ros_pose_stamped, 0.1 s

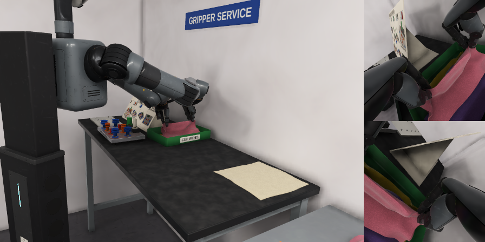R 710 -188 97, 19 -7 -98, 39 92 1, 0, tips 15 30 123, 23 43 122, 6 44 122, -14 43 56. L 550 -128 94, 18 -9 -98, -69 -72 -6, 0, tips 18 -35 123, 24 -49 124, 6 -46 124, -14 -43 56. Base. Camera -644 -897 452, 85 48 -24, 50 -87 4
right_pose: {position: {x: 0.7098, y: -0.1882, z: 0.0968}, orientation: {x: 0.200, y: 0.975, z: -0.015, w: 0.100}}
right_gripper: {position: 0.0000}
right_thumb: {thumb_x: 0.0147, thumb_y: 0.0298, thumb_z: 0.1231}
right_index: {index_x: 0.0232, index_y: 0.0434, index_z: 0.1224}
right_middle: {middle_x: 0.0056, middle_y: 0.0442, middle_z: 0.1219}
right_ring: {ring_x: -0.0136, ring_y: 0.0432, ring_z: 0.0562}
left_pose: {position: {x: 0.5498, y: -0.1281, z: 0.0937}, orientation: {x: 0.923, y: -0.371, z: 0.101, w: 0.006}}
left_gripper: {position: 0.0000}
left_thumb: {thumb_x: 0.0183, thumb_y: -0.0350, thumb_z: 0.1226}
left_index: {index_x: 0.0236, index_y: -0.0486, index_z: 0.1243}
left_middle: {middle_x: 0.0056, middle_y: -0.0457, middle_z: 0.1235}
left_ring: {ring_x: -0.0136, ring_y: -0.0427, ring_z: 0.0563}
base: {forward: 0.0000, left: 0.0000, turn_left: 0.000}

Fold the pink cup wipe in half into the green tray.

right_pose: {position: {x: 0.7134, y: -0.1786, z: 0.0877}, orientation: {x: 0.200, y: 0.974, z: -0.015, w: 0.101}}
right_thumb: {thumb_x: 0.0213, thumb_y: 0.0633, thumb_z: 0.1087}
right_index: {index_x: 0.0224, index_y: 0.0307, index_z: 0.1155}
right_middle: {middle_x: 0.0056, middle_y: 0.0329, middle_z: 0.1146}
right_ring: {ring_x: -0.0134, ring_y: 0.0432, ring_z: 0.0561}
left_pose: {position: {x: 0.5534, y: -0.1194, z: 0.0842}, orientation: {x: 0.923, y: -0.371, z: 0.101, w: 0.007}}
left_thumb: {thumb_x: 0.0214, thumb_y: -0.0667, thumb_z: 0.1076}
left_index: {index_x: 0.0217, index_y: -0.0298, index_z: 0.1156}
left_middle: {middle_x: 0.0056, middle_y: -0.0319, middle_z: 0.1146}
left_ring: {ring_x: -0.0133, ring_y: -0.0420, ring_z: 0.0569}
